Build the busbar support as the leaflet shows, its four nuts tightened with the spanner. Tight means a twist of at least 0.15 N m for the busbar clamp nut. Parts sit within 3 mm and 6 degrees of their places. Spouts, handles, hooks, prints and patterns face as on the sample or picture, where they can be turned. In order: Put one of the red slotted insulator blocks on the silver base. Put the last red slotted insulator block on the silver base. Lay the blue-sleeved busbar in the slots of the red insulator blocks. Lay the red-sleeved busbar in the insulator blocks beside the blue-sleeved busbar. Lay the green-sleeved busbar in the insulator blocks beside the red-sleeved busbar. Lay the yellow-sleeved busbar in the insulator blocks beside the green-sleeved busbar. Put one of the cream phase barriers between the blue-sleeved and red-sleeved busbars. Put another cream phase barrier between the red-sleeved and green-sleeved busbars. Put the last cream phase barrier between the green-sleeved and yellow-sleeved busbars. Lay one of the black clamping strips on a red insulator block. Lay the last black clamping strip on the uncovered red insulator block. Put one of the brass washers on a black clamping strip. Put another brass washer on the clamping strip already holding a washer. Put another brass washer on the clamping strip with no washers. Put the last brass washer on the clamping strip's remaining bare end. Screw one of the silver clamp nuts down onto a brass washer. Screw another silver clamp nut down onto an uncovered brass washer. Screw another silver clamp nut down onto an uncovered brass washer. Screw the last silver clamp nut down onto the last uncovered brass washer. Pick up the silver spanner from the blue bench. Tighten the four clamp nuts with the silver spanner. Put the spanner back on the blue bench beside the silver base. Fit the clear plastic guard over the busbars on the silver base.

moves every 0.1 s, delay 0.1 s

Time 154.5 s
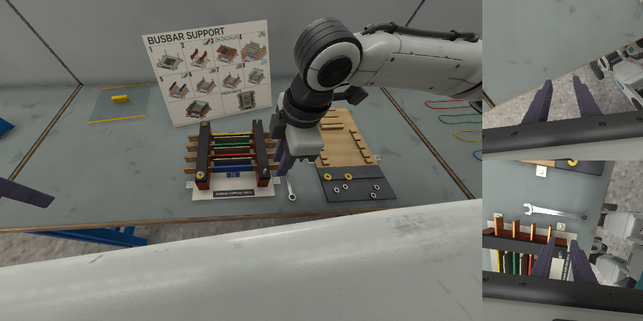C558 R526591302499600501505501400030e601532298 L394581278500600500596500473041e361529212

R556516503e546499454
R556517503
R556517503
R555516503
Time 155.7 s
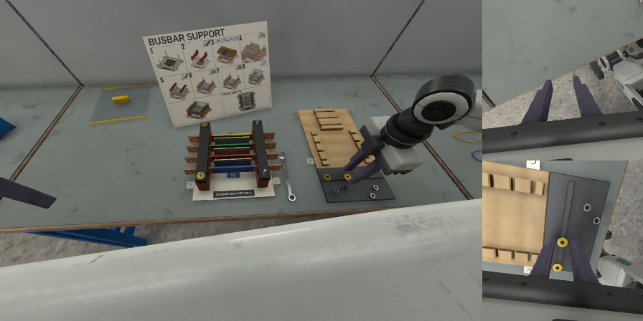C558 R580608304500600500504500400030e634531253 L394582278500600500596500473041e361529212

hold
R500502500
R500504500
R500505500
R500505500
R500505500
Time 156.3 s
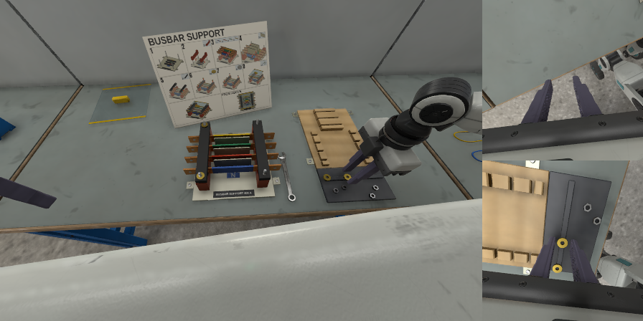C558 R580610304500600500504500400030e634531253 L394582278500600500596500473041e361529212

R500504500
R499502500
R499501500
hold
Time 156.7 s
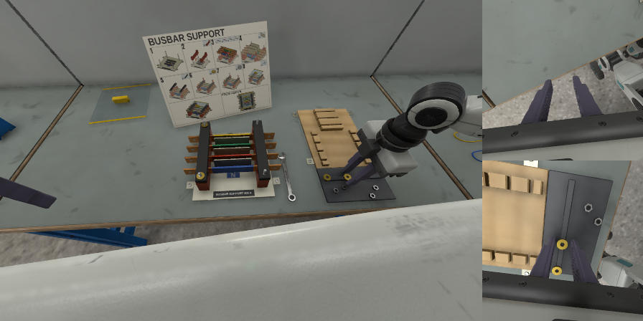C558 R580611304500600500504500400030e634531253 L394582278500600500596500473041e361529212

R500500500500500500470
hold
hold
hold
hold
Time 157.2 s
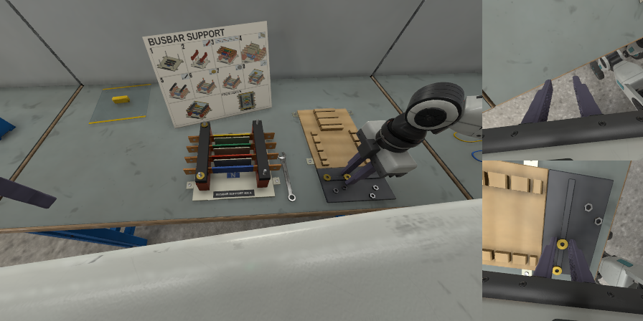C558 R580612304500600500504500400024e634532253 L394582278500600500596500473041e361529212

hold
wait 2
R500492500
R497484502
R483480511
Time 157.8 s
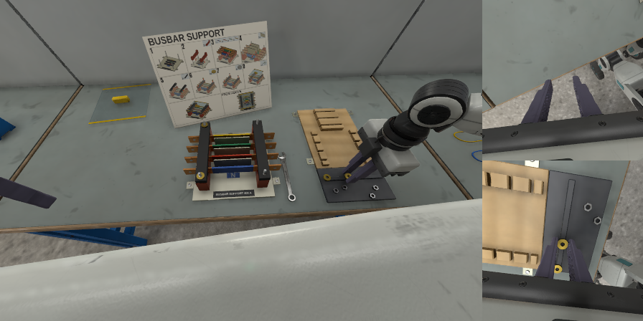C558 R579609304500600500504500400020e634531253 L394582278500600500596500473041e361529212

R467481521
R457483528e478504553
R451485531e471503556
R449486533e464503555
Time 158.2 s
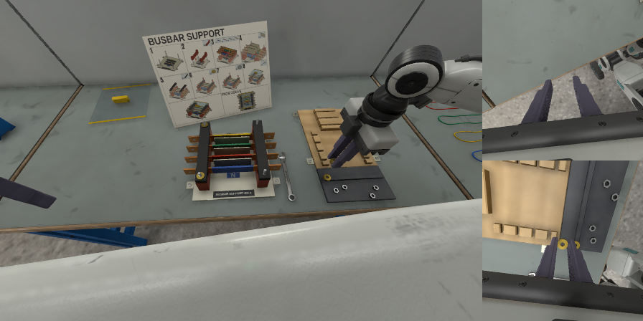C558 R564601314500600500504500400020e628533268 L394581278499600500596500473041e361529212

R448487533
R448486533
R448486532
R448486532
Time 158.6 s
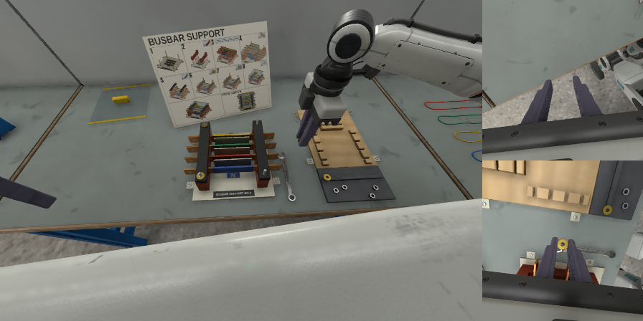C558 R541595329500600499504499400020e610534292 L394582278499600500596501473041e361529212

R449487532
R451490531e451490524
R455493529e453493518
R468501521e466498511
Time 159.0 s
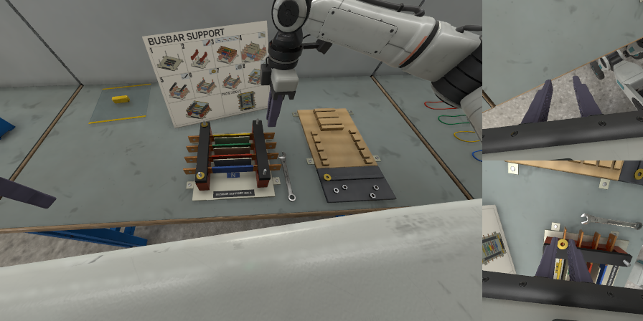C558 R519589343501600499504499400020e587531306 L394581278499600500596501473041e361529212

R483508511e482501505
R494507505e495503501
hold
hold
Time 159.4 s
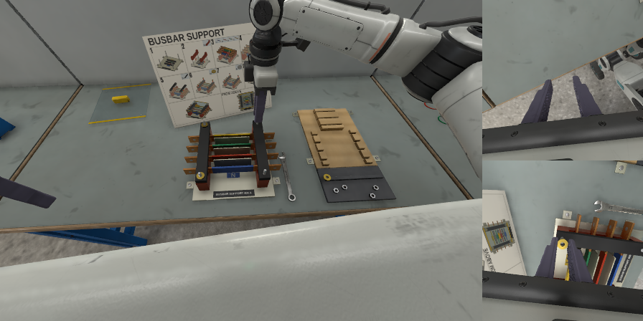C558 R512592347500600500504500400020e577531309 L393582278500600500596500473041e361529212

hold
hold
R500501500
R500502501
R500504501
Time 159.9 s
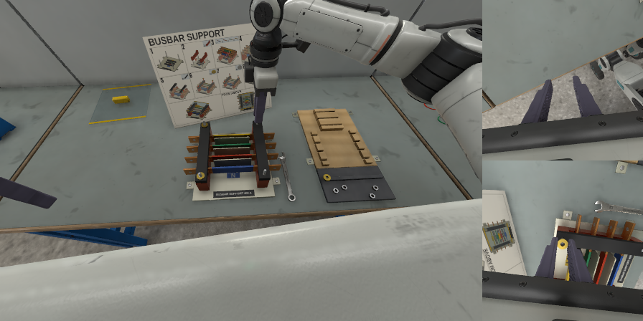C558 R512592347500600500504500400020e577531309 L394582278500600500596500473041e361529212

R500505500
R500506500
R501506500
R501506500
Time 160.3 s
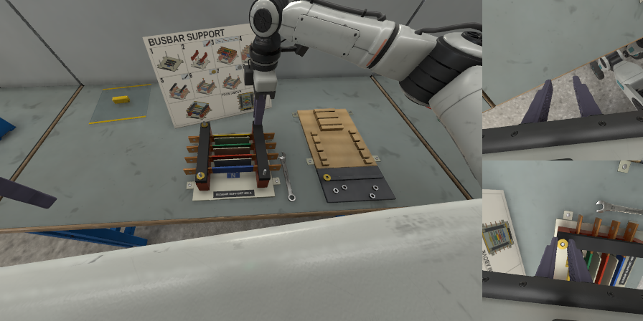C558 R512594348500600500504500400020e577532309 L394582278500600500596500473041e361529212

R500506500
R500505500
R500505500500500500510
R500504500
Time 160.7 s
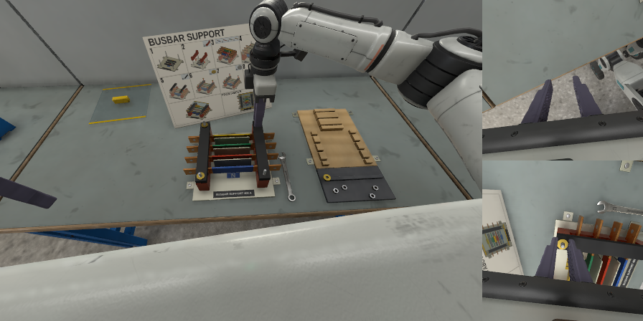C558 R513597348500600500504500400020e577534309 L394582278500600500596500473041e361529212

hold
hold
hold
hold
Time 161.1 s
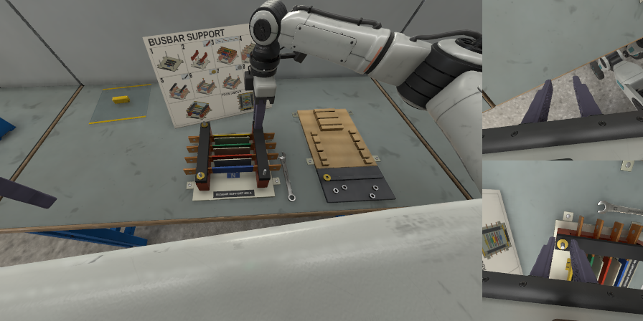C558 R513598348500600500504500400030e577534309 L394582278500600500596500473041e361529212

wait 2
R500493500
R501485499
R506479495
R514480488
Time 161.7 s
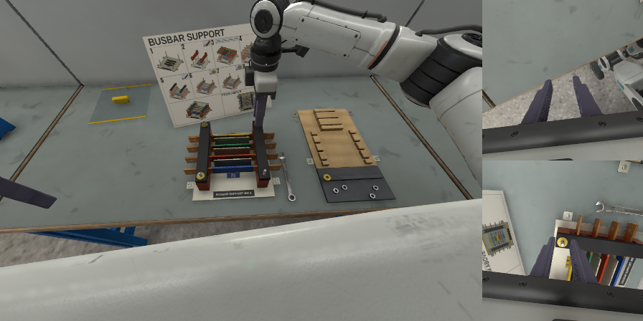C558 R513593347500600500504500400030e577533309 L394582278500600500596500473041e361529212

R527493478
R538507469
R543515464
R543518464e548507473
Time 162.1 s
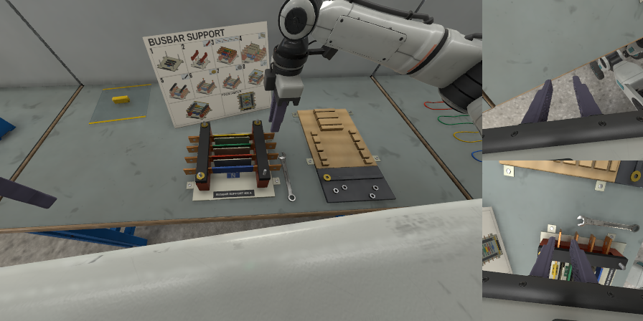C558 R526592336500600501504501400030e591532304 L394582278500600500596500473041e361529212

R543518464e545504470
R543518464e543504466
R543517464e542503461
R543517464
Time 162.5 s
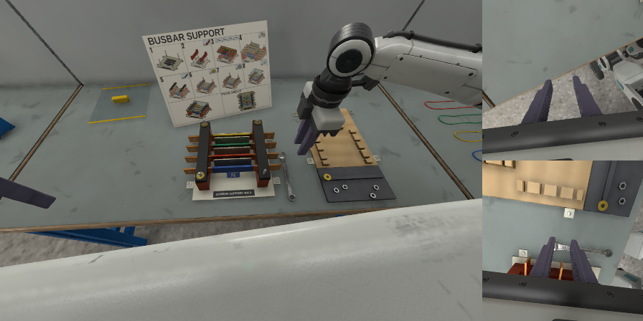C558 R545599320500600501504501400030e611535290 L394581278500600500596500473041e361529212

R540517466
R536515470
R526512479
R514510489
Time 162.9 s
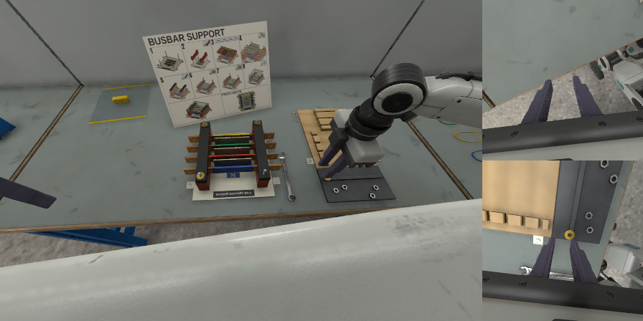C558 R562606306500600500504500400030e626535271 L394581278500600500596500473041e361529212

R506506496
hold
hold
hold
hold
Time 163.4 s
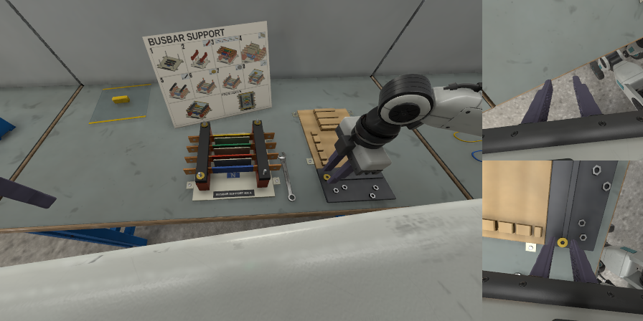C558 R564608304500600500504500400030e629534266 L394582278500600500596500473041e361529212

R499502500
R499504500
R500505500
R500505500
R499505500
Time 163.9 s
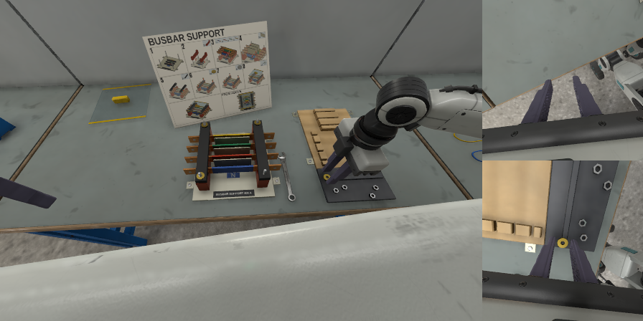C558 R564610304500600500504500400030e629535266 L394582278500600500596500473041e361529212

R499505500
hold
hold
R500500500500500500470
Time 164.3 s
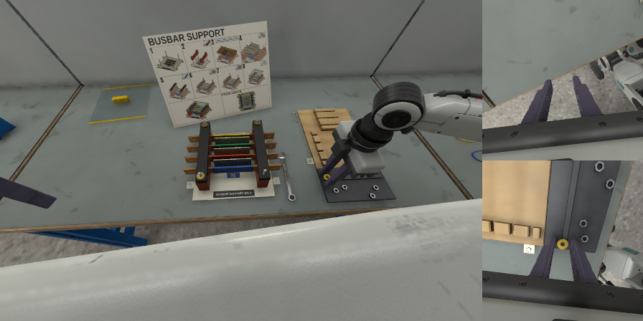C558 R564612304500600500504500400030e628535267 L394582278500600500596500473041e361529212

hold
hold
hold
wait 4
R500492500
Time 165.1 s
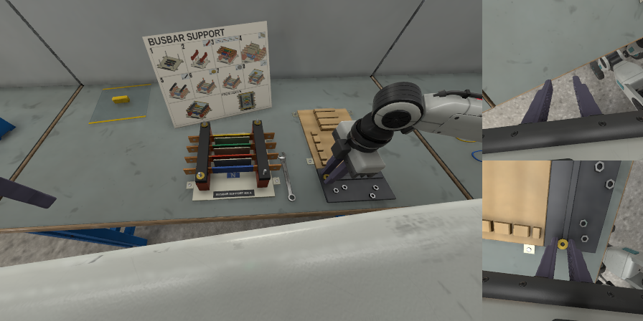C558 R564612304500600500504500400019e628535267 L394582278500600500596500473041e361529212

R497483500
R482478499
R465476497
R452476497e471500545
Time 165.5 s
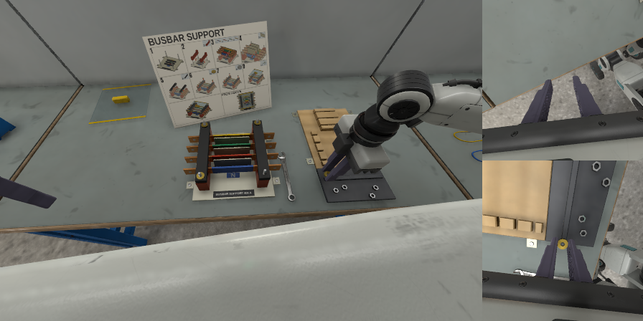C558 R560605304500600500504500400019e627535269 L393581278500600500596500473041e361529212

R445478496e463497550
R443479496
R443479496
R444482496
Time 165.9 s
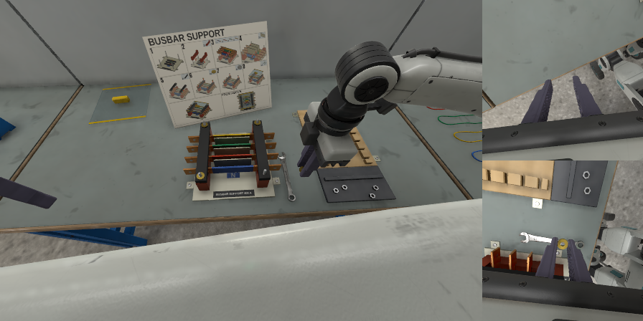C558 R538595302501600500504500400019e611534291 L394582278499600500596500473041e361529212

R449488496
R464498497
R481506498
R493506499
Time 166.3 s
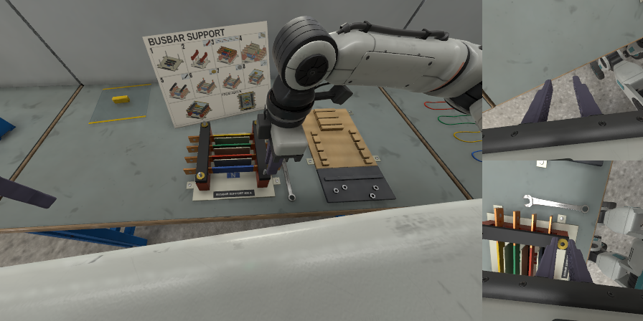C558 R516590301501600500504500400019e590533305 L394582278500600500596500473041e362529212

R498502500
hold
hold
R500501500
R500503500
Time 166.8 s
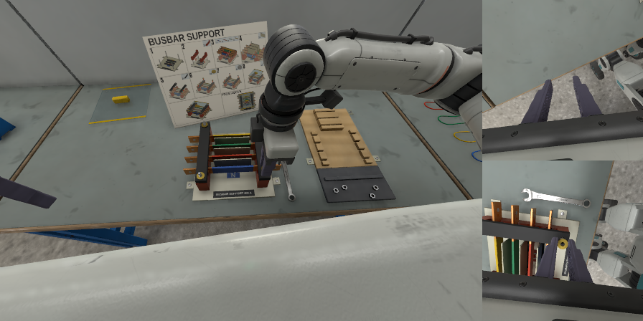C558 R514592301500600500504500400019e589533305 L394582278500600500596500473041e361529212

R500504500
R500505500
R501505500
R501505500
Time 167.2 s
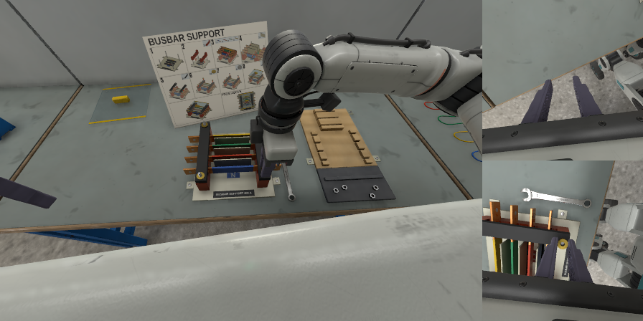C558 R514593301500600500504500400019e589534305 L394582278500600500596500473041e361529212

R500506500
R500506500
R500505500
R500505500e500498500
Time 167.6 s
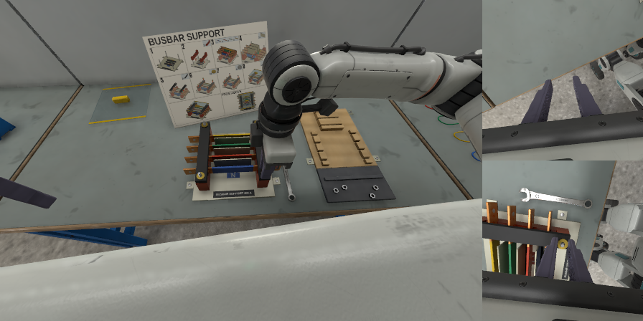C558 R514596301500600500504500400019e589536305 L394582278500600500596500473041e361529212

R500505500500500500510
hold
hold
hold
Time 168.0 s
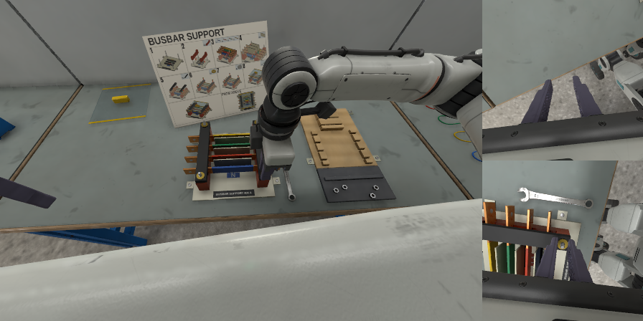C558 R514597301500600500504500400019e589535305 L394581278500600500596500473041e361529212

hold
hold
R500493500
R501485500500499500500
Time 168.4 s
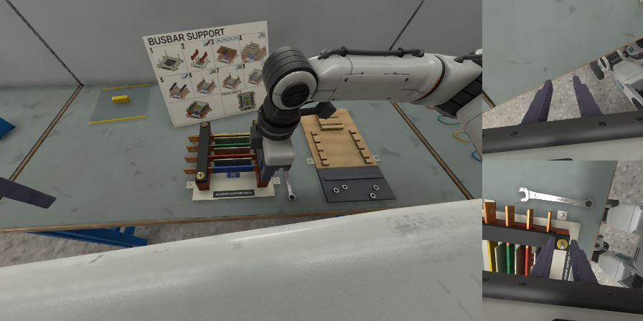C558 R515597301500600500504500400029e589535305 L394581278500600500596500473041e361529212

R508478499500496500500
R519477498500492500493
R537490496500485500500
R552507494500479500500
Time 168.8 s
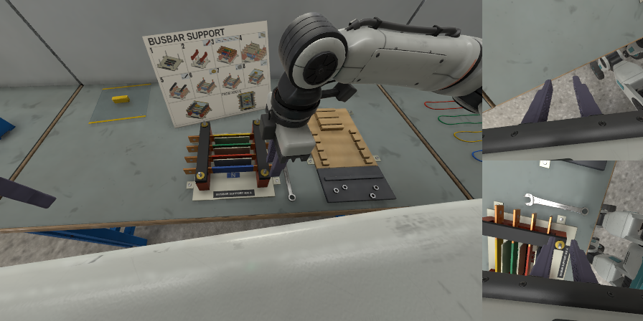C558 R521588300500600500514500401029e593531303 L394581278500600500596500473041e361529212

R557518493500477500500
R556522493500476499500
R555523493500476499500
R554523493500477499500
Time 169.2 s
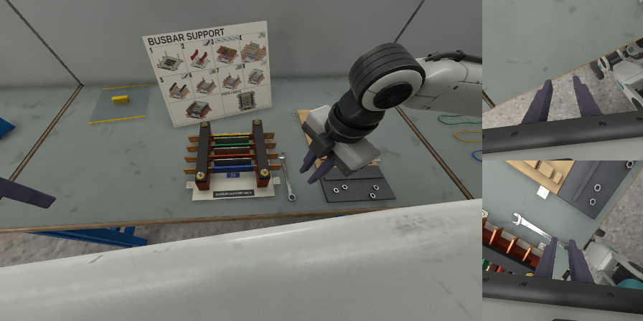C558 R545596297499600500547500412022e617534285 L394581278500600500596500473041e361529212

R552523494500478499500
R546522495500480500500
R530520496500487500500
R513517498500495499500
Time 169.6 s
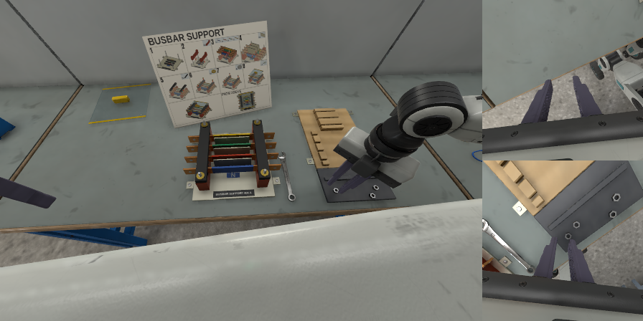C558 R567606294499600500572501430022e632533259 L394581278500600500596500473041e361529212

R504510500
hold
hold
hold
R499502501500504500500
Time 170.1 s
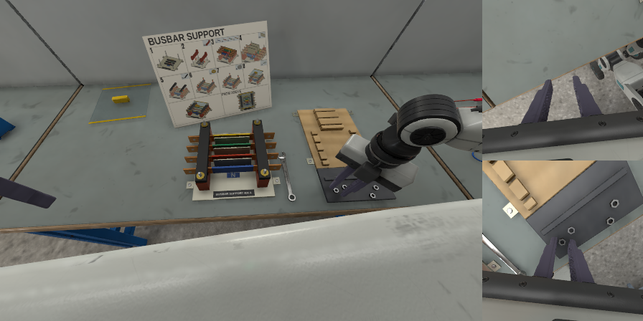C558 R568610294500600500573500432022e633533256 L394581278500600500596500473041e361529212

R499505501500507500500
R500508501500506500500
R500508500500503500500
R500505499500501500500
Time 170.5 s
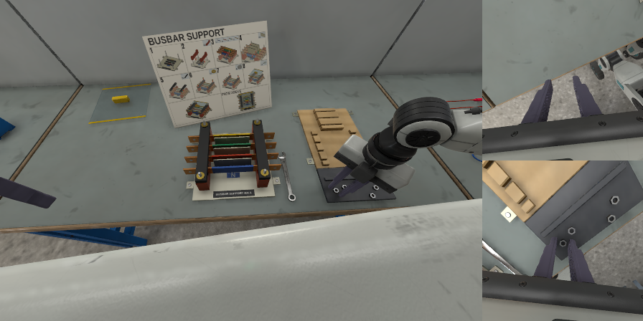C558 R568612294500600500568500427022e632533257 L394581278500600500596500473041e361529212

hold
hold
R500500500500500500478
hold
hold
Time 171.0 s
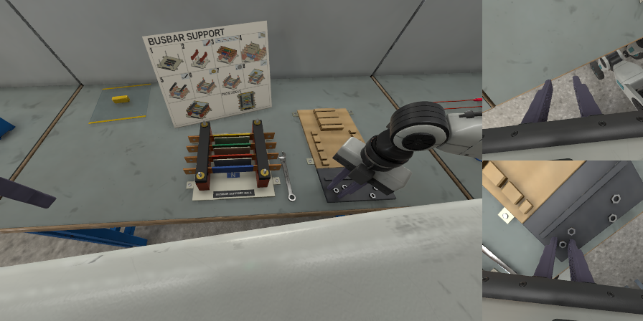C558 R568613294500600500567500426022e632534257 L394581278500600500596500473041e361529212

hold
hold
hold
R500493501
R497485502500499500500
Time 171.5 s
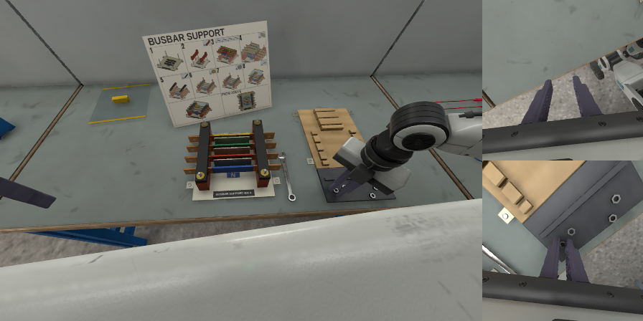C558 R568613294500600500567500426012e632534257 L394581278500600500596500473041e361529212

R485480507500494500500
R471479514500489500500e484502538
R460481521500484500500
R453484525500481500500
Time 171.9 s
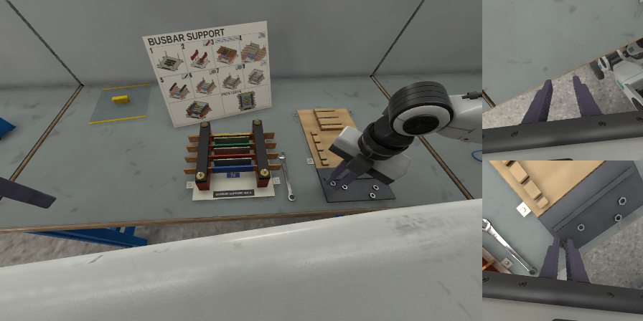C558 R562605297500600500574500432013e629534265 L393581278500600500596500473041e361529212

R450485525500480500500
R450484525500480500500
R450484526500480501500
R449486526501479501500e453494537
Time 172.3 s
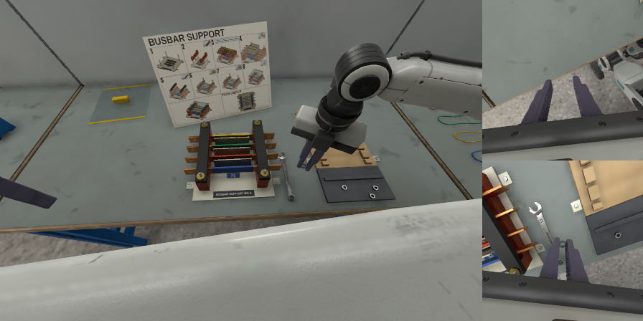C558 R540598309501600499591499458012e612536289 L394582278499600500596500473041e361529212

R449489526501479501500e451493532
R449492526501480501500e452495526
R449494526501480501500e449496522
R448495526501479501500e447497518
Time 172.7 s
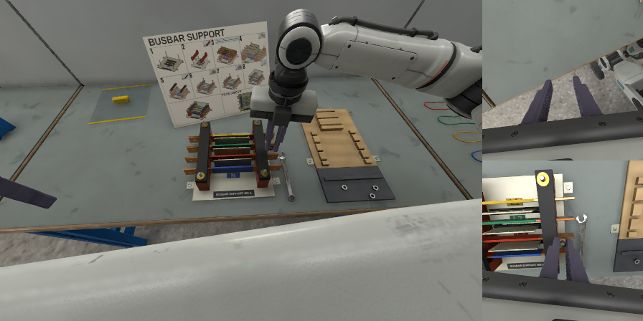C558 R518593320500600499599499488012e590534304 L394582278499600500596501473041e361529212

R448495527501479501500e446495514
R448495527501479501500e446493509
R449496527501479501500
R449496527501479501500
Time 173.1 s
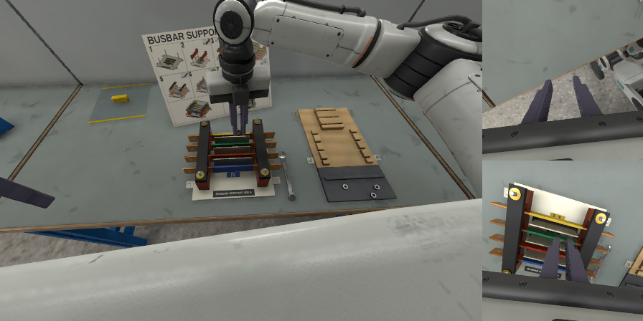C558 R495590332501600499598500521012e566530311 L394581278499600500596500473041e361529212

R451498526501480501500
R456499524502483501500
R471503517502488501500
R486508510502494501500
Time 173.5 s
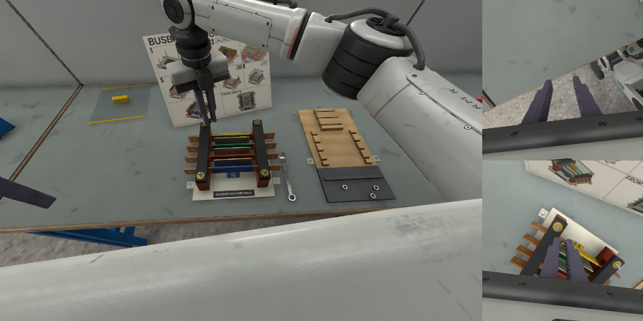C558 R473589343500600499587500549012e539528309 L394581278499600500596500473041e361529212

R495507505501498501500
R499503502
hold
hold
